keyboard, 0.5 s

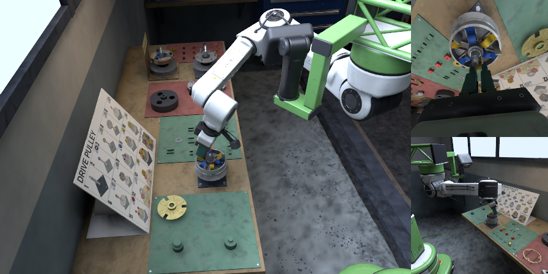R -45 800 791, -29 94 17, -42 3 -91, 13. Base. Camera 914, -3 68 73, 100 4 0

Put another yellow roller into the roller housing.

> d1 f14 w1 x5
